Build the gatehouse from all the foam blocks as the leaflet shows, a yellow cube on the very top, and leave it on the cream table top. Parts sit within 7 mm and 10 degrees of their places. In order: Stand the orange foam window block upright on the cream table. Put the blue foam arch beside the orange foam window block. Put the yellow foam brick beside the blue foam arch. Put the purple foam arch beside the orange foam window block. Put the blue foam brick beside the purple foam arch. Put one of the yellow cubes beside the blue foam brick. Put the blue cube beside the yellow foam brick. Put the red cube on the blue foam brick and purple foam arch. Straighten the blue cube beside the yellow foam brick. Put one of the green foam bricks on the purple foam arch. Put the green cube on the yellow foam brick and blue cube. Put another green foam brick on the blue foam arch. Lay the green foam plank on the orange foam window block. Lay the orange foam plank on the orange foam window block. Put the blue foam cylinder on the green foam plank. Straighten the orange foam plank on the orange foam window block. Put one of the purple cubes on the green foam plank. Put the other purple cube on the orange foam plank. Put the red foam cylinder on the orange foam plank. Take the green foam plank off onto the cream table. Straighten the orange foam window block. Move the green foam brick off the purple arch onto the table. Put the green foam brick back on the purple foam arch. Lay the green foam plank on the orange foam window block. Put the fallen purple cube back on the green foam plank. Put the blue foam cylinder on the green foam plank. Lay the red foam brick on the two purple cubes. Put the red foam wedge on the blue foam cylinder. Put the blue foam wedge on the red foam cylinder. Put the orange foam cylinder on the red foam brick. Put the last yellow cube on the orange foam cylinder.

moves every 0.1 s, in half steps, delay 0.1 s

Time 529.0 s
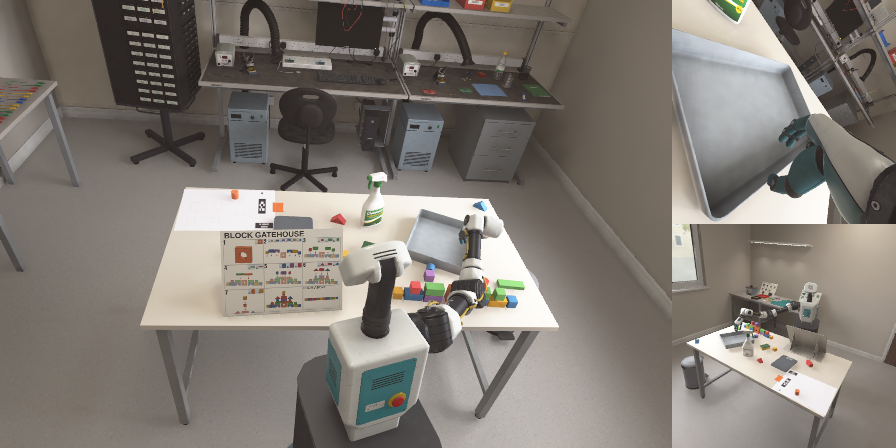C539 R665793586517598504476500597051t515514624i523580625m506580625r490540566l479539559e631761490

B506500466
B509499450
B511499439
B511499436
B510499441
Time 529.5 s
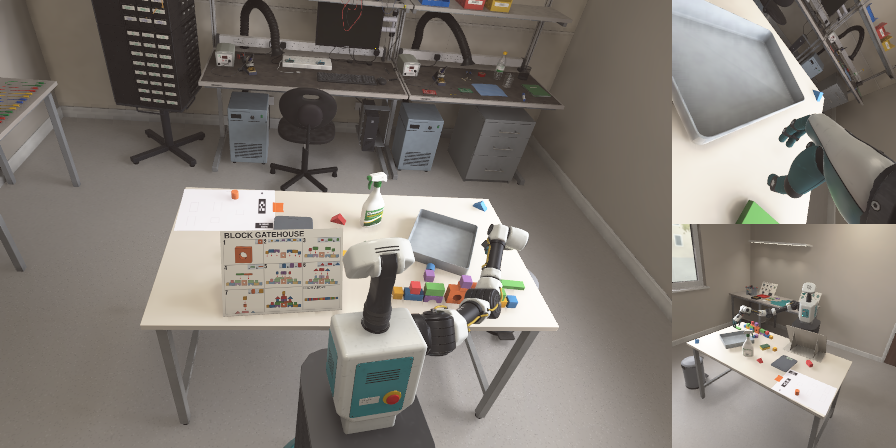C539 R698794564518598500496500600051t515514624i523580625m506580625r490540566l479539559e644760478

B508499454
B505499471
hold
hold
hold
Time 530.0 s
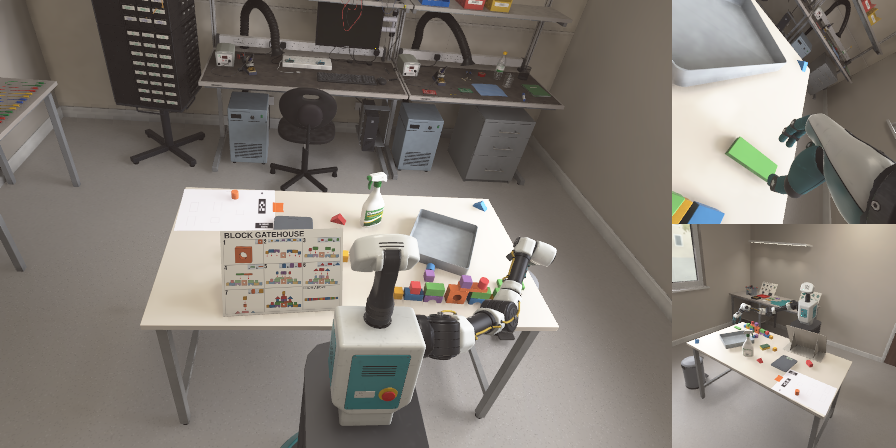C539 R708793554518598499503500600051t515514624i523580625m506580625r490540566l479539559e650761470

hold
hold
R494508497
R492518497
R490524499
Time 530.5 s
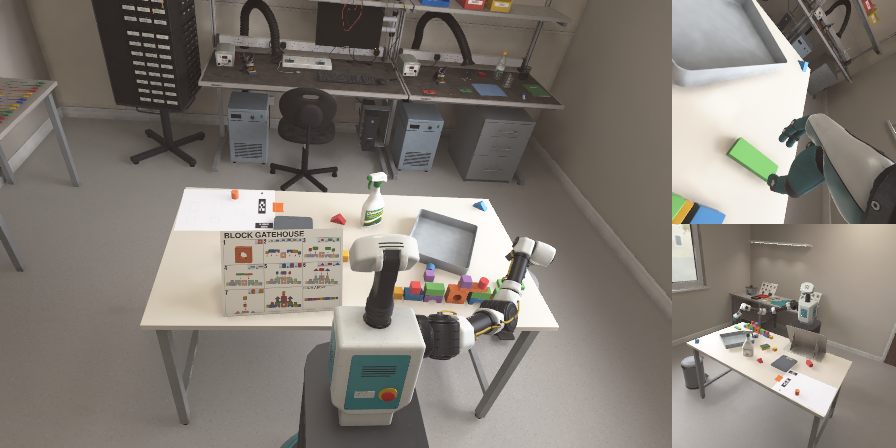C539 R707796554518598499503500600051t515514624i523580625m506580625r490540566l479539559e650762470

R492520499
R494512497
R497504496500498500500
hold
hold
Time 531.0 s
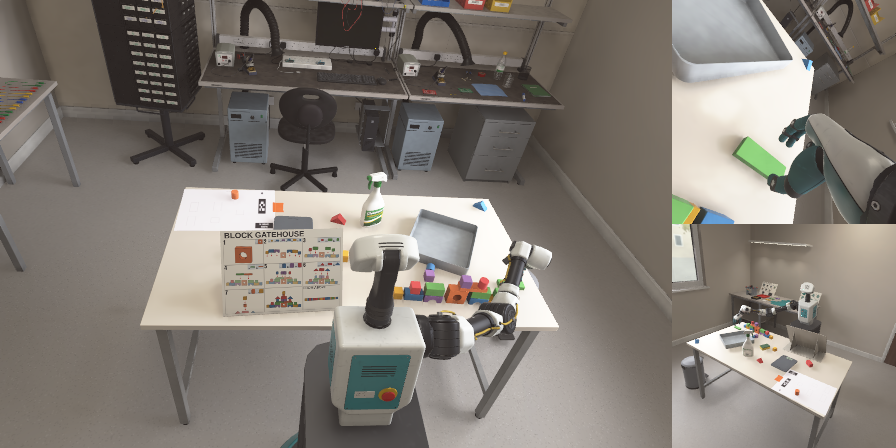C539 R707799554518598499502500600051t515514624i523580625m506580625r490540566l479539559e649763470

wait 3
R497494496
R497494494
R497494494
hold
hold
R497518494502504500500
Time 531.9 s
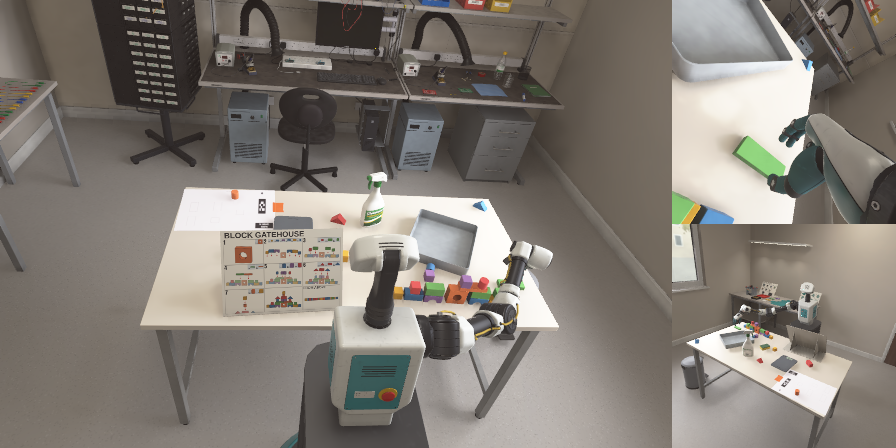C539 R707799554518598499502500600051t515514624i523580625m506580625r490540566l479539559e650763469

R495540493502508500500
R495552491
R497546496
R497536496
R496528498
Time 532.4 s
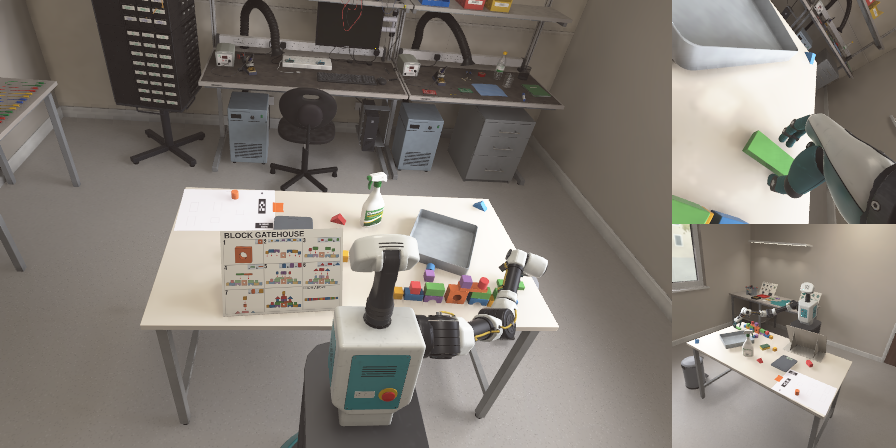C539 R707809553517599499506500600051t515514624i523580625m506580625r490540566l479539559e649767467

hold
hold
R499506496
hold
hold
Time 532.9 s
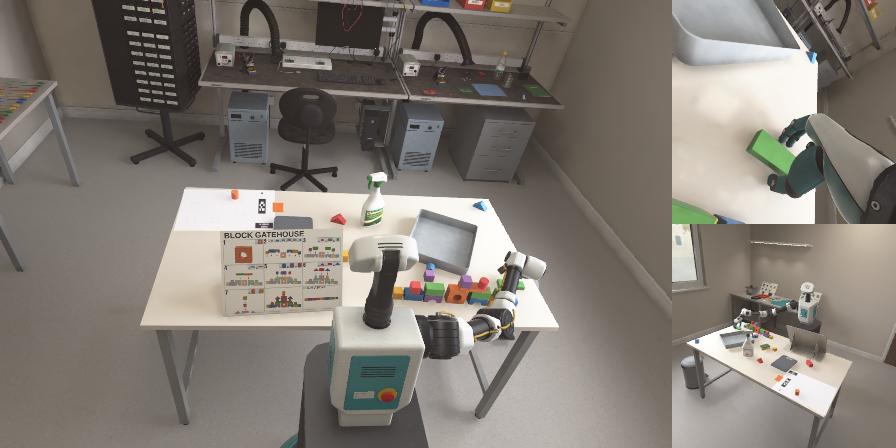C539 R707810554517598501505498600051t515513624i523579625m506580625r490540566l479539559e648767467

Rt500505500i500496500m500495500
hold
R497506494t500505500i500495500m500495500
Rt500505500m500495500
Rm500495500
Rt501504500i501500500m500495500
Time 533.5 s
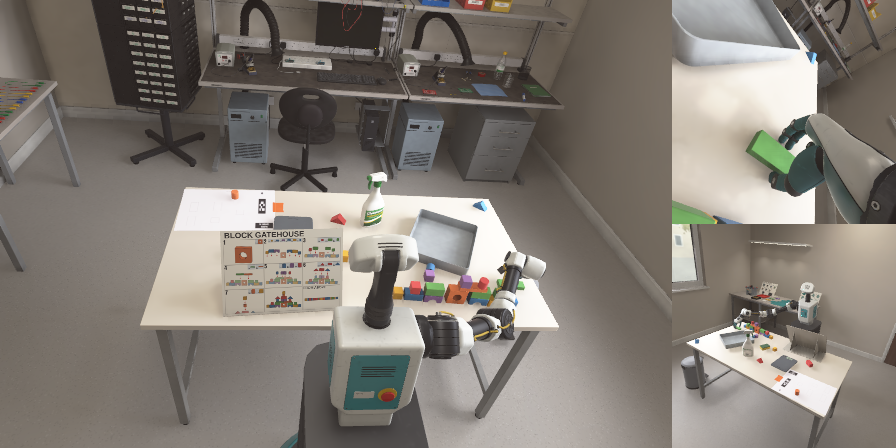C539 R707810554517598501506498600042t514518624i523578625m506572625r490540566l479539559e648767467

Rt501504500i500501500m500495500
Rt501505500m500495500
Rm500495500
Rt501503499i500498500m500499499
Rt501507499i500495500m500497498r500501498l500500498
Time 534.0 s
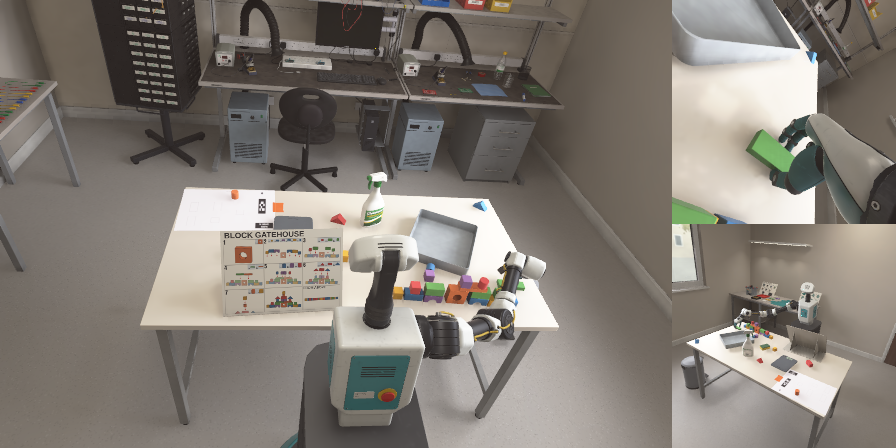C539 R707810553518598500506499600038t515520625i523579625m506567626r490540566l479539559e648767467

Rt501512498i500493500m500495498r500500497l501500497
R499498494i500494500m500494498r500500497
R499480494i500494500m500493498r500500497l501501497
R493456495t500510498i500495499m500491497r500500497
R482424498498500500500t499508499r500500497l500500498
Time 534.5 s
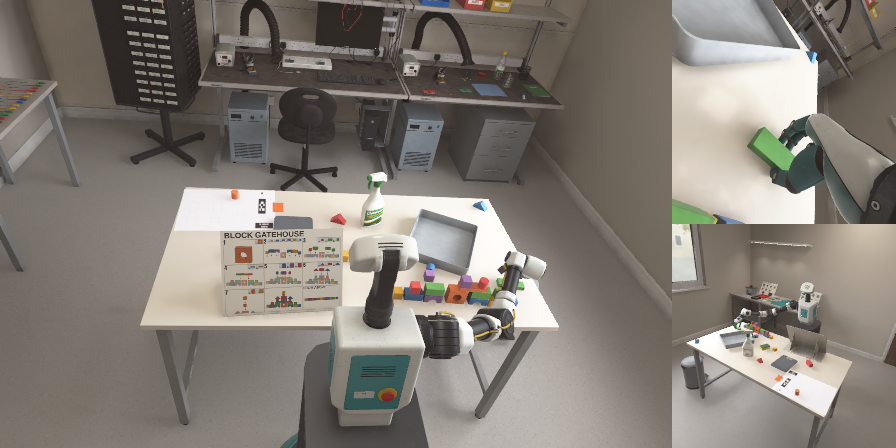C539 R707809553517599500506499600032t516524624i523572625m506569626r490540562l479540556e649767467

R458410499t499504499i500501500m500493498r500500497l500500498
R429406501498498502500t498503499m500494498r500501498l500501498
R409410502498496504500l500501499
R403414504498496504500t499506499r500502499
R399420501498496504500t500508499
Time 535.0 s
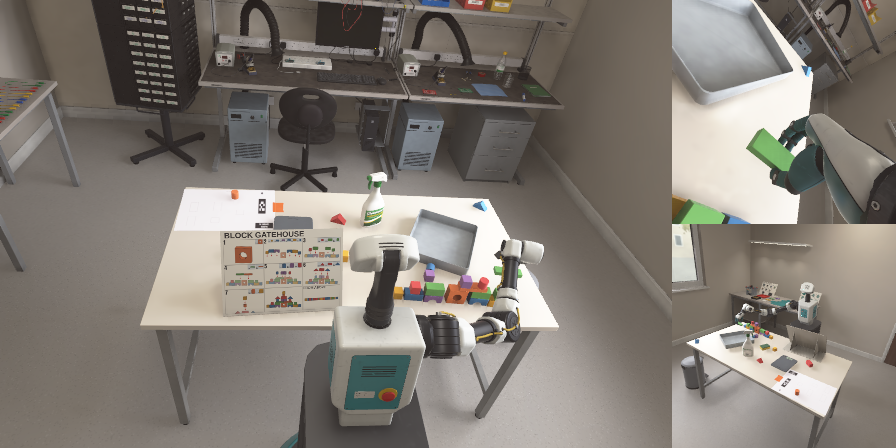C539 R693789554516599499504501600034t515522624i523573625m506568625r490541559l479540553e652766463

R393424498498496504500t500509498i500499500m500494498r500501499l500501499
R389432488t500510498m500493498r499501498
R384442477500498502500t500510498i500498500m500492498l500501498
R382458465t500510498m499491497
R383474453500500500500t500511498i500498500m499490497
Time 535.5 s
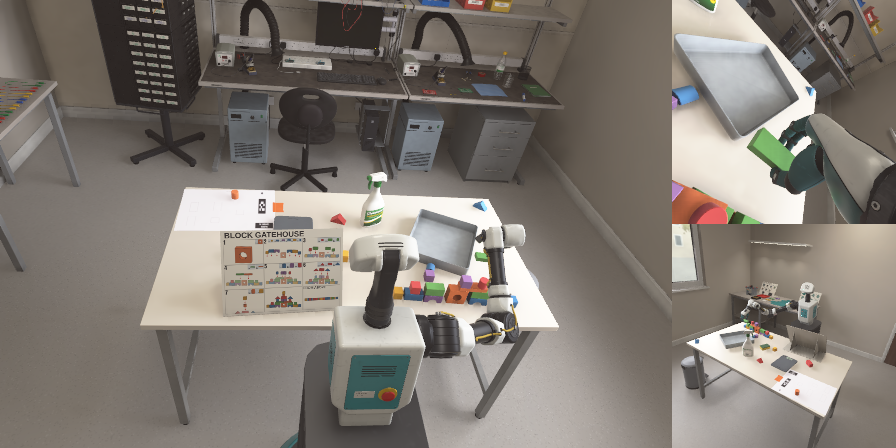C539 R665773551516599498502501600032t515523624i523571625m506568626r490543557l478542551e651769462

R384490443
R387500437
R392508434498502500500
R396510434
R406510444500502500500
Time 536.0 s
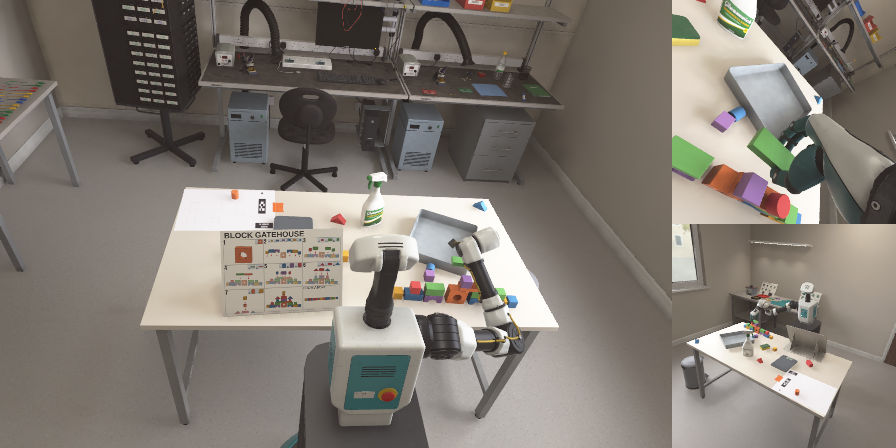C539 R639774537517599498503501600031t515523624i523571625m506568626r490543556l478542551e652774453

R427506456
R450504469500500500500
R474500485
hold
Rt498507499i500501500m500492497
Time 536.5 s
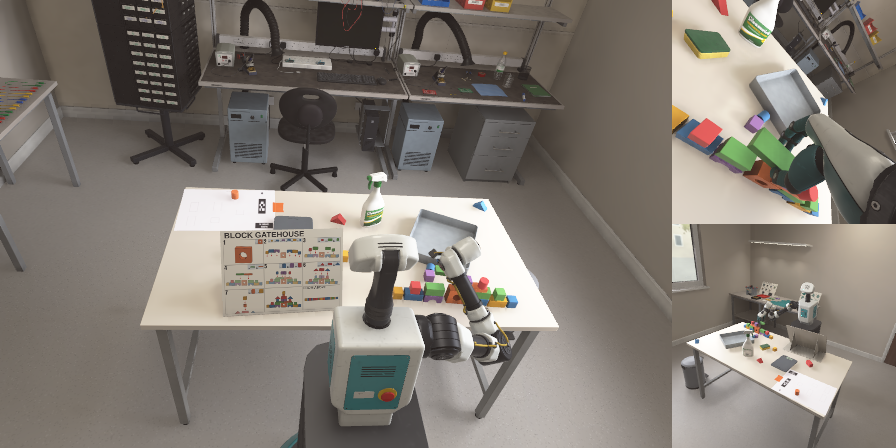C539 R629775531517599499503501600031t515523624i523571625m506568626r490543556l478542551e646781454

hold
hold
Rt499505499i500502500m500494498l500500501
Rr500499501l501499502
R496498501r500499502
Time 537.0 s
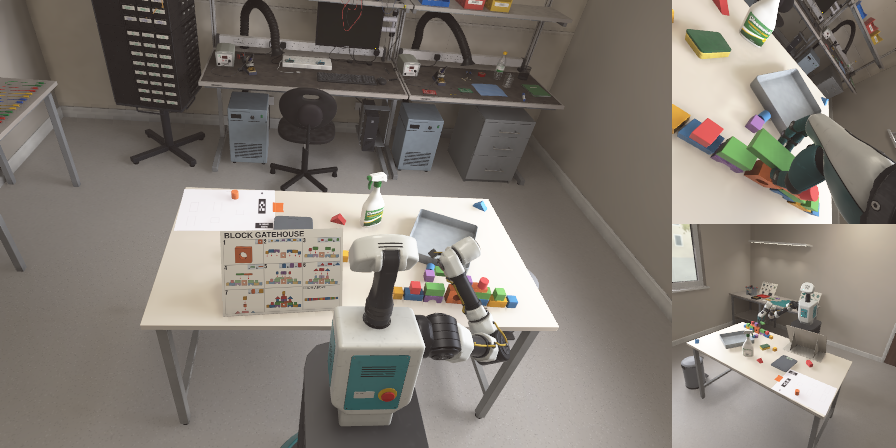C539 R629775531517599498503501600033t514522624i523573625m506568626r490543557l478541552e646781455

R496498503l501499502
hold
hold
R498496498
hold
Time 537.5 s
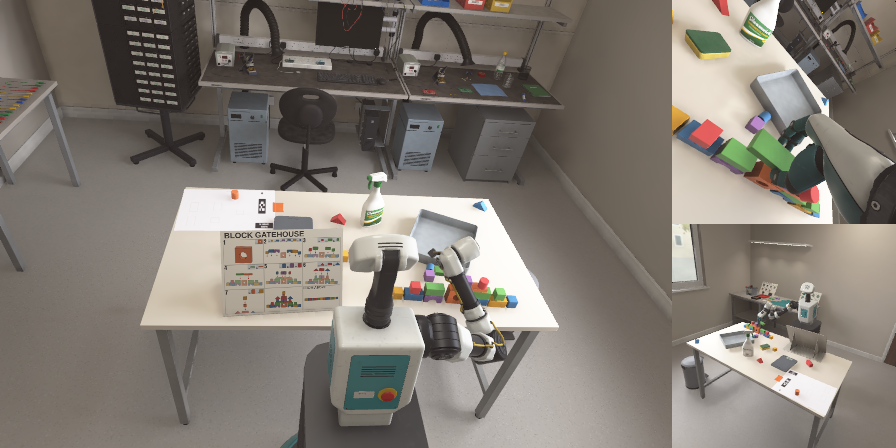C539 R629775531517599498503501600034t514522624i523573625m506568626r490542559l479540554e644782456

R496510498500498498500
R494532497502494498500
R496554498502492498500
R501562496
R500556498
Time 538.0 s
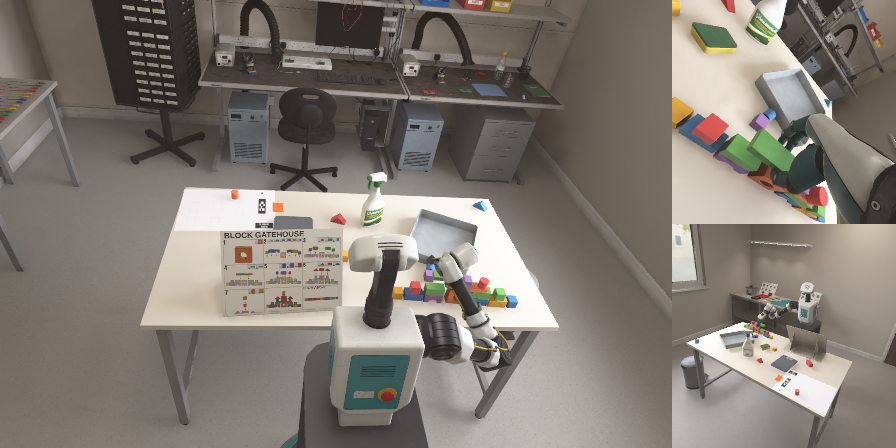C539 R629786531518598500500500600034t514522624i523573625m506568626r490542559l479540554e647783448

R498544500
R496532501
R498522500
R498512498
R498504498
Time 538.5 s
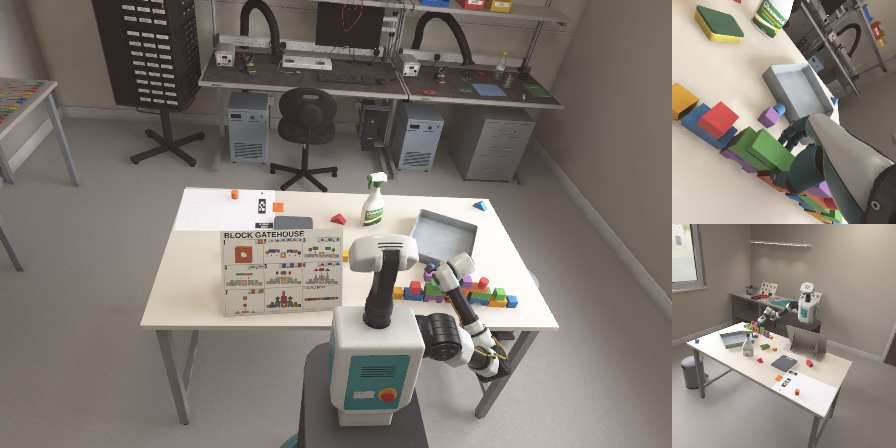C539 R629792531518598500500500600034t514522624i523573625m506568626r490542559l479540554e645787443

hold
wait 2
Rt500503500m500497499
Rt500501500m500499500
Rt500498500i500502500m500502500
Rt500496500i500505500m500505500
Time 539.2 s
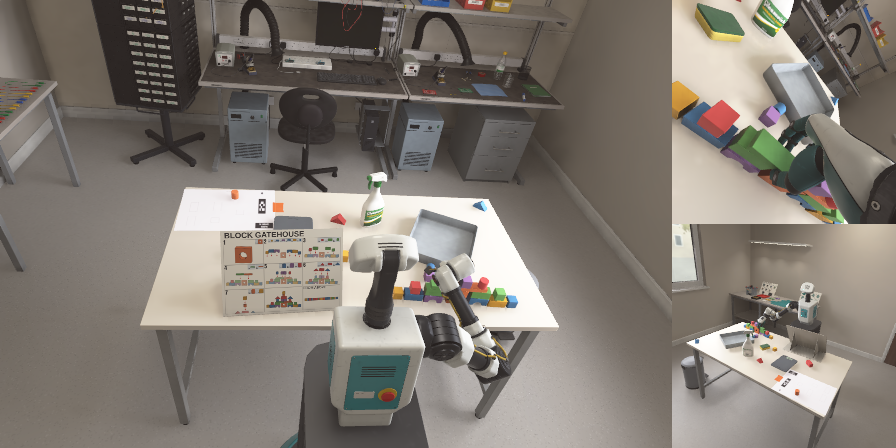C539 R629793531518598500500500600037t514520625i523574625m506569626r490542559l479540554e645787443

Rt500492499i500508500m500513499r500500502l500500501
Rt500493500i500504500l500498503
Rt500496500m500507500l501498503
Rm500501500r500500502l501499503
R498486500t501501500r500500502
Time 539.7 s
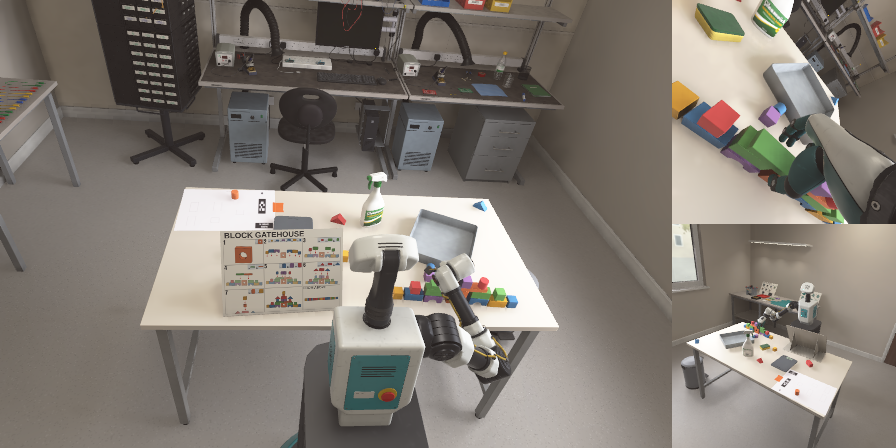C539 R629793531518598500500500600052t514513624i523579625m506580625r490542562l479539557e645787443

R498470500r500500502l500500502
R498456502500496500500r500500502
R495452505500488500500r500500502l500500502
R493458511502478498500
R490468517504468499500r500499501
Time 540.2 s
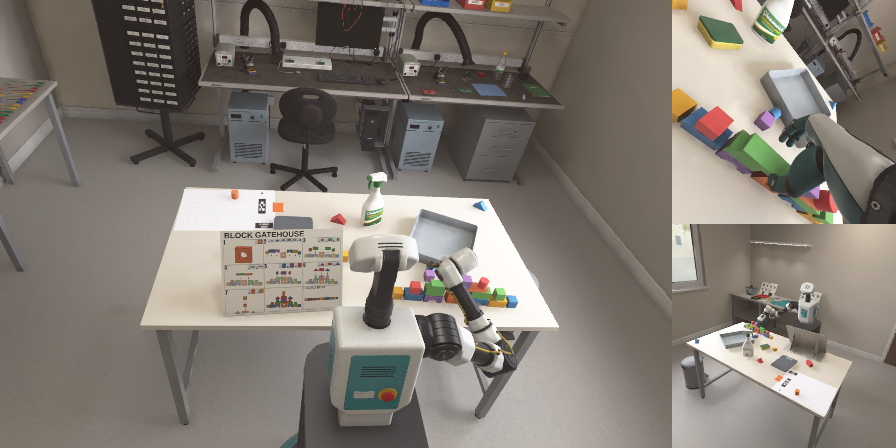C539 R629785532518598501493500600051t515514624i523579625m506580625r490542564l478539559e650780446

R489482523504460497500r500499501
R488492527504458497500
R488498529504456497500r500499501
R488500529504456497500
R490502527504456497500
